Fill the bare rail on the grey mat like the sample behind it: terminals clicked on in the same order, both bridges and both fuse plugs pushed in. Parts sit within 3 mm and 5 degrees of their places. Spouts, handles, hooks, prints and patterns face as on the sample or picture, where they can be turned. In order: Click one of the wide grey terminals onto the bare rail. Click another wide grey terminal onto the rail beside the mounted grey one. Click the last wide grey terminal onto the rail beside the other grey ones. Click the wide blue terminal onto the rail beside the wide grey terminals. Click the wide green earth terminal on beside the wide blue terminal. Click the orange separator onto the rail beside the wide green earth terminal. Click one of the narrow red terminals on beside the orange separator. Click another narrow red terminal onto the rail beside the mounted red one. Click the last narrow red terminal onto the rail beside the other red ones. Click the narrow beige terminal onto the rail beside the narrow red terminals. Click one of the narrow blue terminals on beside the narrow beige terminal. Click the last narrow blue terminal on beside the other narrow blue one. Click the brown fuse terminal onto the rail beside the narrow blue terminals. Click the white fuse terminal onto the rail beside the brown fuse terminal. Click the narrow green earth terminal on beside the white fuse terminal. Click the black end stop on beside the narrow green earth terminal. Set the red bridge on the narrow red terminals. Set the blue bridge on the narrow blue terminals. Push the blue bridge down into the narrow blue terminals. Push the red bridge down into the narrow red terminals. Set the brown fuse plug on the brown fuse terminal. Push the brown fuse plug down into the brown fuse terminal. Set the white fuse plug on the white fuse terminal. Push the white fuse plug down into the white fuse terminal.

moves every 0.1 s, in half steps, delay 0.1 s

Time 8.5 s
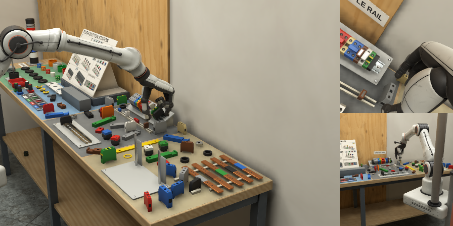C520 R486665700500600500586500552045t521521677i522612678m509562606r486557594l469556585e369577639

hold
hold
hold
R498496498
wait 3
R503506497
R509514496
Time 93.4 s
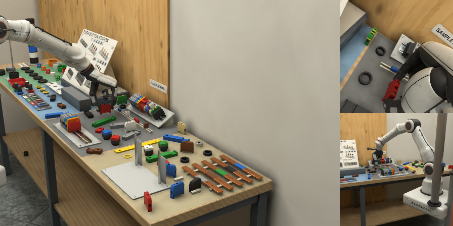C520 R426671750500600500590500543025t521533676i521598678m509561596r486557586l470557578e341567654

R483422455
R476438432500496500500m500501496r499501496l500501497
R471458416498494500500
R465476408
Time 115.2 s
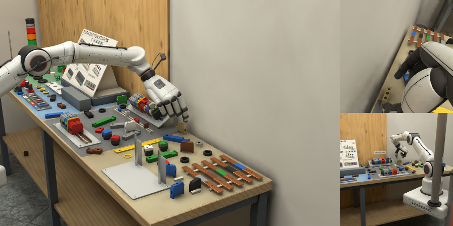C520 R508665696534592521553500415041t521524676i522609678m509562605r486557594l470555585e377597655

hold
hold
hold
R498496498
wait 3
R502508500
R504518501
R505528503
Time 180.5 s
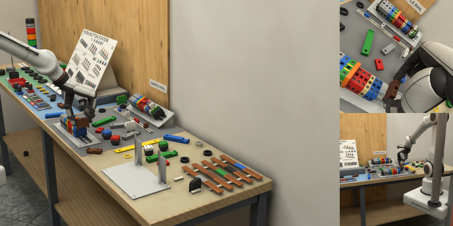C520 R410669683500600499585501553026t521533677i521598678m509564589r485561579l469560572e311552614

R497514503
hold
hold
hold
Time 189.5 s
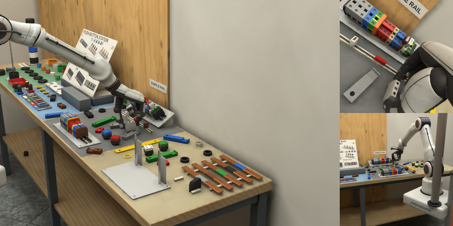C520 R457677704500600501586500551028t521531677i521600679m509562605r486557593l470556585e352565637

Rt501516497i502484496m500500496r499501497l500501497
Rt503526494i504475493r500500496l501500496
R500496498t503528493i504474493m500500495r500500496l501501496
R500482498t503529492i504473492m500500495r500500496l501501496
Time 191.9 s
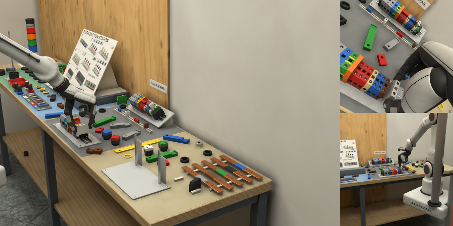C520 R411671681500600499585501553027t521533677i521597678m509564590r486560580l469560573e312552614

hold
hold
R500500500
R502500500
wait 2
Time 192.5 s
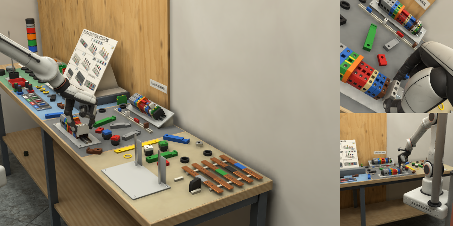C520 R411671681499600499585501553027t521533677i521597678m509564590r486560580l469560573e312552614

hold
R498504502
R497508507502498502500
R497512507503498503500
R499512504
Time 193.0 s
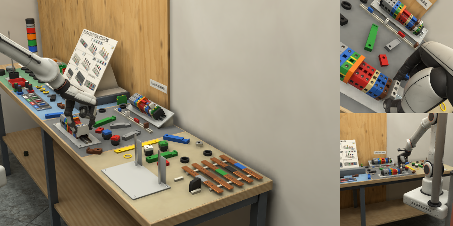C520 R411673682498600500584501554027t521533677i521597678m509564590r486560580l469560573e314552615

R498510502
R498510502
R498512502
R498516500
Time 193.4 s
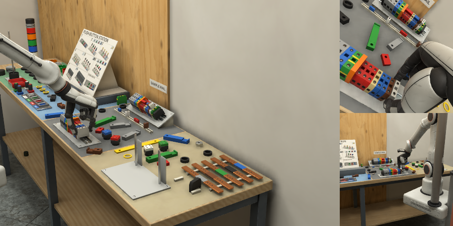C520 R411675683498600500584502554027t521533676i521597678m509564590r486560580l469560573e315552616

R498518500
R498522500
R498522498
hold
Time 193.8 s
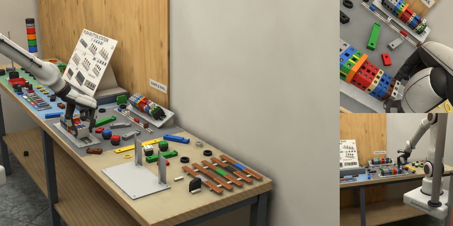C520 R411676683499600500584501554027t521532676i521597678m509564590r486560580l469560573e316552617

R496522499
hold
Rt503534491i505468490r499501500
R496526499t504540488i506463487
R498528498
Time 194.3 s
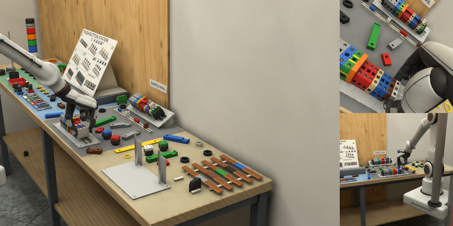C520 R411676683499600501584501554027t521532676i521596677m509564590r485561580l469560572e316552617

R496530499r500501499
R496532499m500500499
hold
hold
R498514498t504538489i506465488
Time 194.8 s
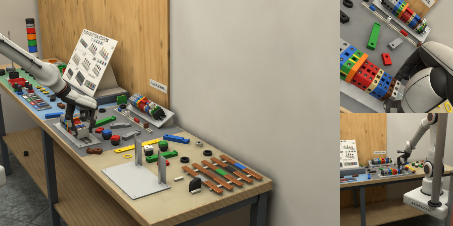C520 R411676683499600501584501554027t521532676i521596677m510564589r486561579l469560572e316552617

R497498497t504536490i506468490
R498494498t503534491i505469491
R498494498t503532492i505470491
Rt502531492i504470491
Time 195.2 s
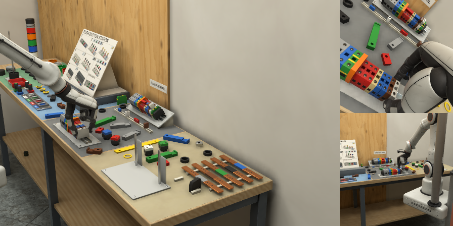C520 R411676683498600500584501554027t521533677i521597678m510564589r486561579l469560572e315552616

Rt502529492i504471491
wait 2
R500496498t501515497i502485497
Rt501500500i501500500
R500484498t500499500i500501500
R500464500t500499500i500501500
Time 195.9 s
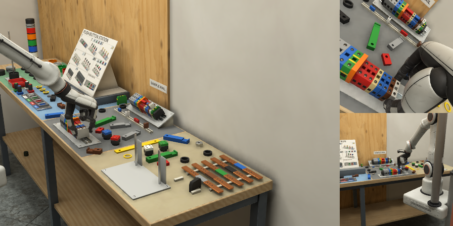C520 R411675683498600500584501554029t521531677i521599678m510564589r486561579l469560572e315552616

R503438512500500502500t500498500i500501500
R506428525t500496500i500505500m500499504r500499502l500499502
R514432552500500502500t500492500i500510500m500498509r501495505l501497507
R522448579m499498512r500499507l500498505
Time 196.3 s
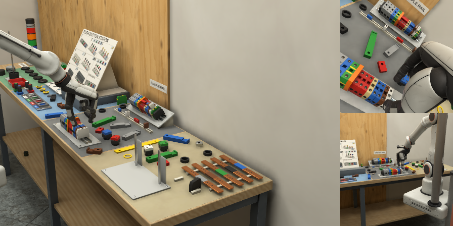C520 R412662686498600501584501554033t521529677i521602678m510563591r486560581l468559573e312552614

R526470597502500502500t500496500m499499510r500499505l501498507
R527486602504502501500m499500507r500499503l500500504
R527496602504502501500m500500504r499501505l501500502
R528498604504500501500m500500503r499501505l501500502
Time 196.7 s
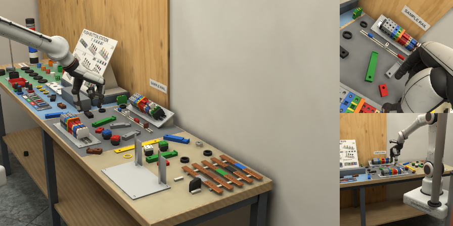C520 R418656707497600502585502553041t521523677i521609678m508561603r486558587l469557581e324553624

R528500604506500501500r500501504l501500502
R528502604506502501500
R527502602506502501500r500499502l500499502
R527500602508500500500
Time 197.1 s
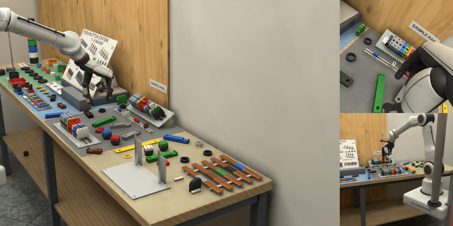C520 R425656733495600504585503552041t521523677i521609678m509561605r486558592l469557583e335559639

R527500602508500500500
R527500602r500499501l501499501
R527500602506502499500
R527500602506502501500l501500500
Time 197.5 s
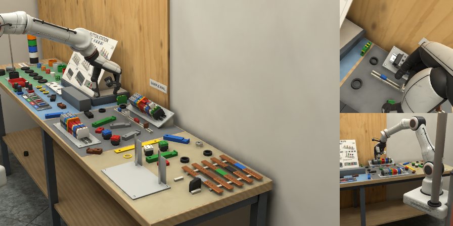C520 R432656756494600507586502552041t521523677i521609678m509561605r486557594l470555585e345568653

R527500602506502501500
R527502602506500499500
R525506593506500499500
R523510583506502499500
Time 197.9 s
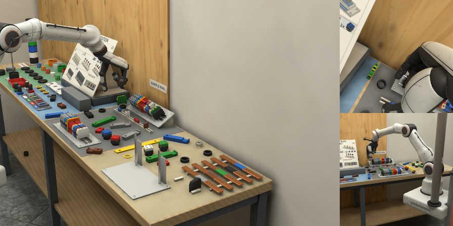C520 R437656775493599509586502551041t521523677i521609678m509561605r486557594l470555585e354585669

R520518571506502499500
R515528558
R513534538
R506530517
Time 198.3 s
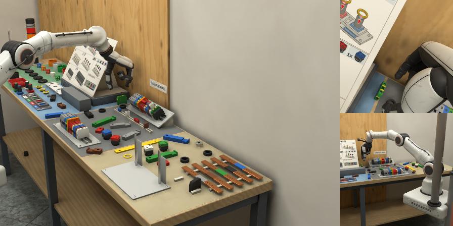C520 R441661790493599510586501550041t521523677i521609678m509561605r486557594l470555585e359603679

R501518504
R500506498
hold
hold
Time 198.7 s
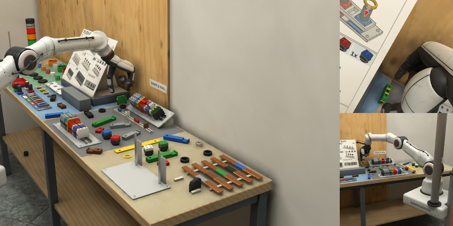C520 R441665791493599511586500550041t521523677i521609678m509561605r486557594l470555585e359603679

R500500498
R500508500502498500500
R500518500
R500528500502498502500
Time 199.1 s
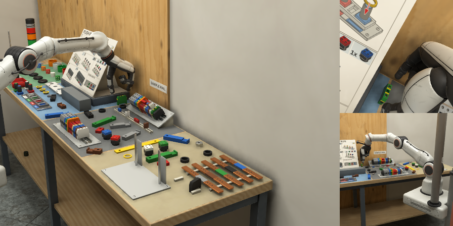C520 R441666791493599512586500551041t521523677i521609678m509561605r486557594l470555585e359603679

R500532500
R500534500
R498530500
R498526500
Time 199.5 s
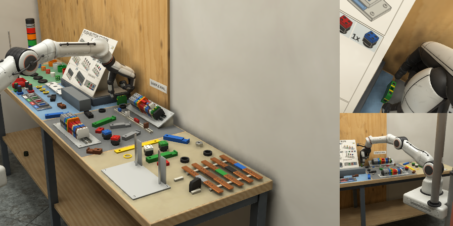C520 R441674792492599512586500552041t521523677i521609678m509561605r486557594l470555585e359604679

R498516498
R500506498
R500500498
hold
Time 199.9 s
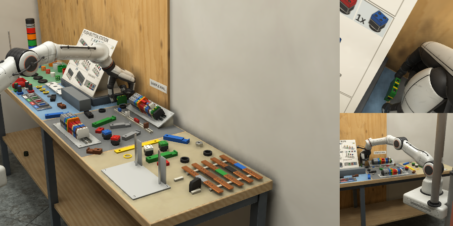C520 R441677792493599513586500552041t521523677i521609678m509561605r486557594l470555585e359605680

hold
hold
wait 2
R497496497
hold
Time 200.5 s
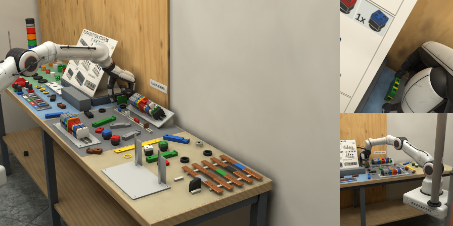C520 R441677792493599512586500552041t521523677i521609678m509561605r486557594l470555585e359604680

R500496498
hold
hold
R502498502t500502500
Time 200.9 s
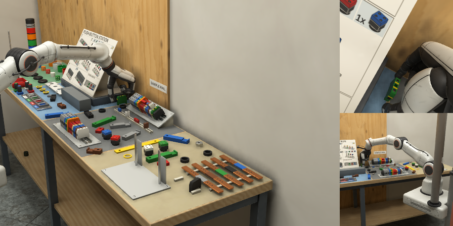C520 R441677792493599512586500552041t521523677i521609678m509561605r486557594l470555585e359604680

R507498503t501508499i501493499m500500499r500500499l500500499
Rt500503500i500497500m500501500r501500500l501500500
R502500500t501505500i501495500r500500499
R500498500500500500500t501514498i502487498m500500497r500501497l501501497
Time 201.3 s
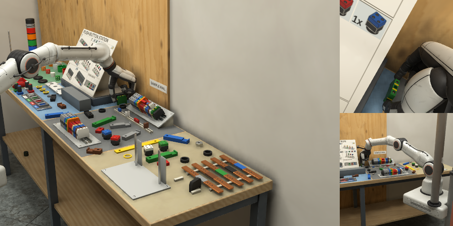C520 R442677793493599512586500552035t521528677i521606678m509562605r486557594l470555584e360607680

Rt500503500i500497500m500500501r499500500l500500501
Rt499497500i499503500r500500501l500500501
Rt500494501i499505501
hold
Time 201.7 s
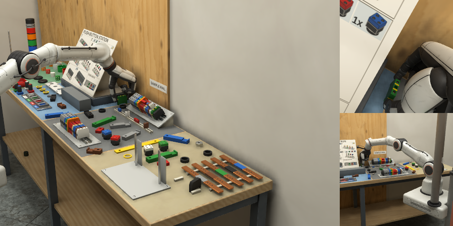C520 R442677793493599512586500552032t521529676i522605678m509562605r486557594l470556585e360607680

Rt500502500i500498500
Rt500507500i500495500
Ri500495500
Rt500505500i500495500
Rt500501500i500498500
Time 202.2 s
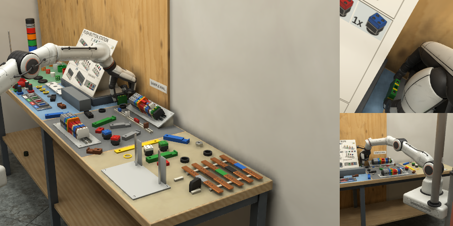C520 R442677793493599512586500552027t521533677i522602678m509562606r486557594l470556585e360607680

Rt501510498i501489498m500500498r500500498l500500498
Rt501520495i502479495m500499495r500500496l501500496
Rt502527492i503473492r500500496
R499494496m500500495r500500496l501501496
R499480496t502527493i503472493m500500495r500500496l501501496
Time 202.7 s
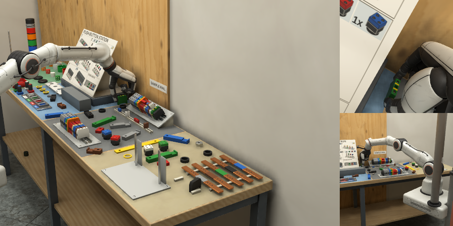C520 R442677793492599512586500552024t522535676i522600678m509561600r486557589l470556580e360607680

R499462496i503473493r500500496
R501438494m500500496r500501496l500501497
R498420484i504473493m500500496r500501496l500501497
R496410464
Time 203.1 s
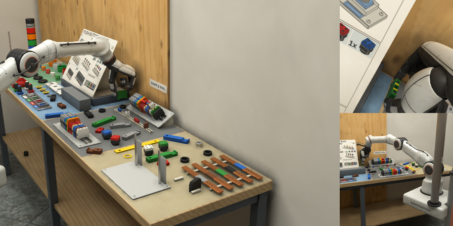C520 R442665791493599512586500552024t521535676i521600678m509561595r486558584l470558576e359603679

R489414443m500500496r499501496l500501497
R485436425
R483458416498498500500m500501497r499502498l500501498
R481478406
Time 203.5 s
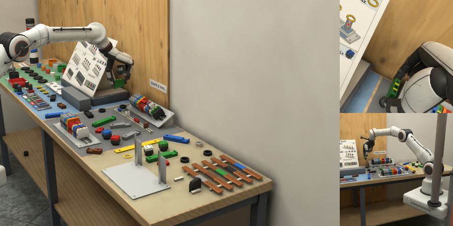C520 R439652777493599512585499552024t521535676i521600678m509562591r486559581l469559573e354583667

R477488399m500502498r500502499l500501499
R476496395
R476498393
R477498392
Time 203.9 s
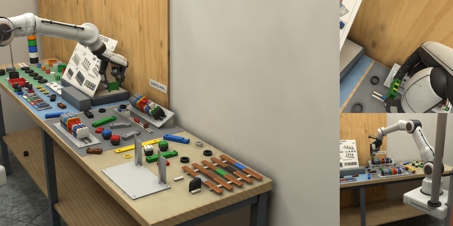C520 R434650755493599513585499552025t521535676i521600678m509564589r486560580l469560572e345567651

R478498394
R476498395496500501500
R476498395
R478498394
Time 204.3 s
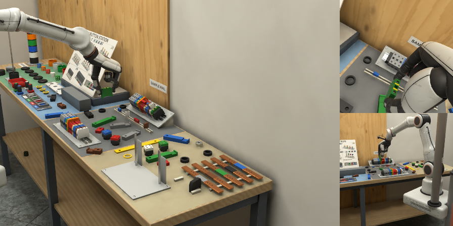C520 R428650729494599512585499552025t521535676i521600678m509564589r486560580l469560572e335558636

R478498394
R478498394
R476498395
R477498392
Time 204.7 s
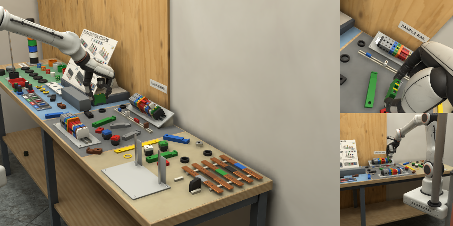C520 R423651709494599512585499552025t521535676i521600678m509564589r486560580l469560572e324553623

R478498394
R478506394497498503500
R476514397
R476536411
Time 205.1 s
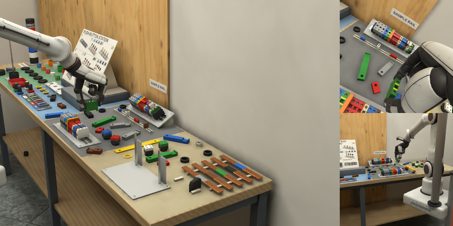C520 R418652687493599512585500553025t521535676i521600678m509564589r486560580l469560572e312552614

R478560431496500501500
R484572458
R490570484
R494556499
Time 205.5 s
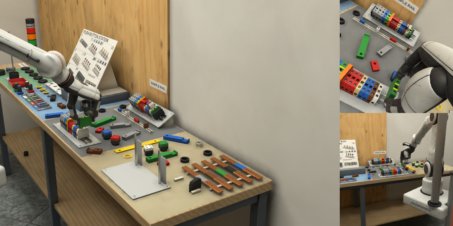C520 R414666677493599511585500553025t521535676i521600678m509564589r486560580l469560572e311552614

R495538503
R498518500
R498506500
hold
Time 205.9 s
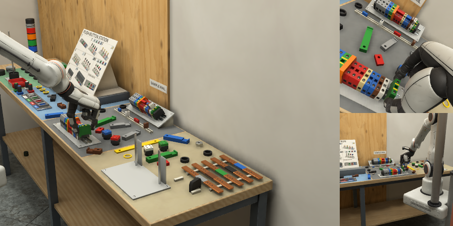C520 R413671678492599510585501553025t521535676i521600678m509564589r486560580l469560572e314552615

hold
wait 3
R500500502
hold
hold
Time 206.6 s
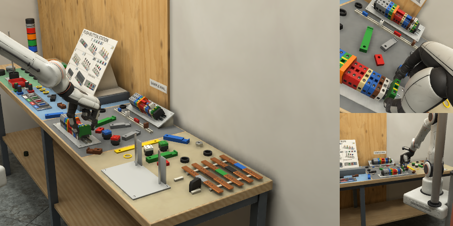C520 R413671678492599510585501553025t521535676i521600678m509564589r486560580l469560572e314552615

hold
R497502503502500500500
R493508506504498501500
R493512506
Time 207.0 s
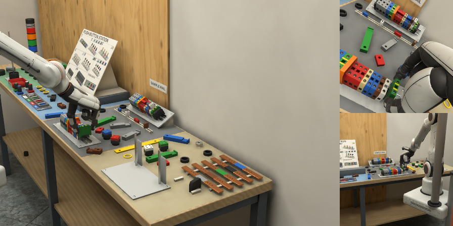C520 R413672679492599512585500553025t521535676i521600678m509564589r486560580l469560572e314552615

R495512503
R497510503
R498510502
R498512502
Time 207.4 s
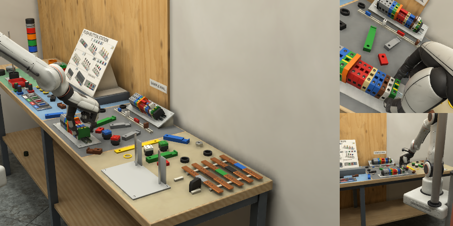C520 R412675680492599512584500554025t521535676i521600678m509564589r486560580l469560572e316552616

R498516500t501527493r499501499
R498518500
R498522498
Rt503528493
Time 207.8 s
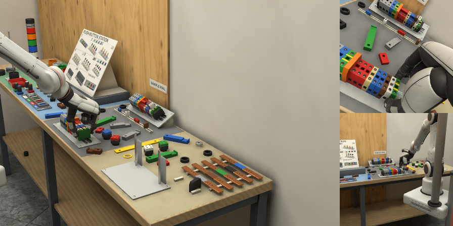C520 R412676680492599513584500554025t521535676i521600678m509564589r485561579l469560572e317552616

hold
hold
R498508500
R498496500
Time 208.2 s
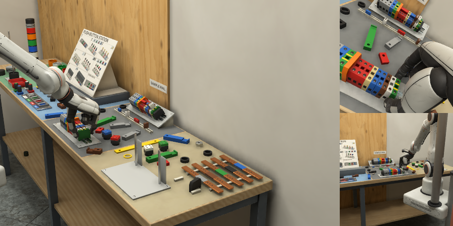C520 R412676680492599513584500554025t521535676i521600678m509564589r485561579l469560572e317552616

R498494500
R500494498
R500492498
hold
hold
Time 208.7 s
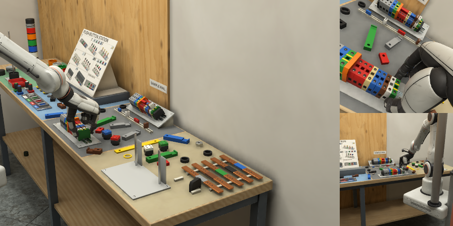C520 R412676680492599512584500554025t521535677i521600678m509564589r485561579l469560572e316552616

R500496500t502520495i503479495
Rt501507499i501493499
R500484498t500499500i500501500
R500468498t500499500i500501500
R500446500t500499500i500502500
R500436500t500496500i500503500m500500502r500499501l500499501
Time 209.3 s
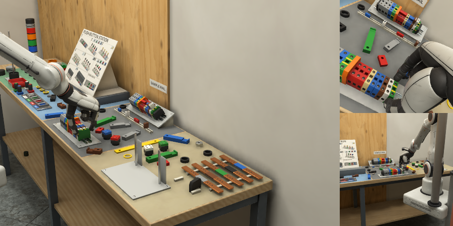C520 R412670680492599512584500554027t521534677i521602678m509564589r485561579l469560572e313552614

R498436498t500492500i500506500m500499508r500498506l501497504
R500444498i500504500m500499508r500498505l502496506
R500458500m500500509r500498509l501499506
R500472500m500500508r500500506l501499504
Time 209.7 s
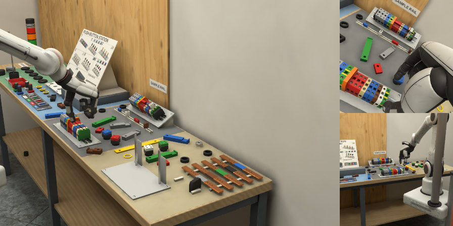C520 R412657680492599512585500553037t521526677i521607678m509563599r486558587l469557579e307552612

R498486500t501500500m500499507r500500505
Rm500499505r500500503l500500502
R500498500r500500503l500500502
Rl500500502
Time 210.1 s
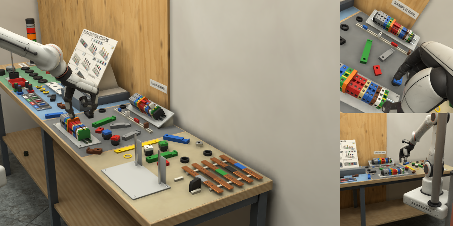C520 R412656680492599512584500554037t521526677i521607678m509562605r486558591l469556581e306552611

Rr500499502l501500502 B500499500
Rl501500502 B498494500
Rr500499501l501500502 B493484500
R502500498 B488472500
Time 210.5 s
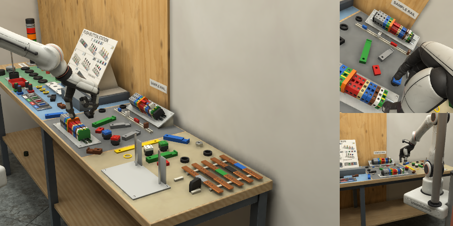C520 R413656677492599512584500554037t521526677i521607678m509562605r486557594l470556584e308552609

B483461501
B480452501
B477446501
B475443501
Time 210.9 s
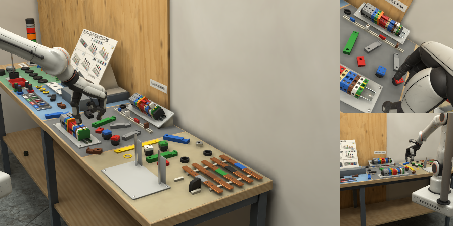C520 R424656659492599512584500554037t521526677i521607678m509562605r486557594l470556584e319552591

B474441501
B475442500
B477445500
B479451501
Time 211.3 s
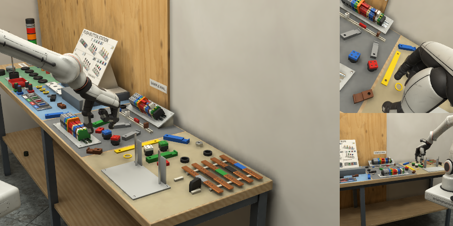C520 R439656636492599512584500554037t521526677i521607678m509562605r486557594l470556584e333552567

B482458501
B486468500
B491478500
B496490500
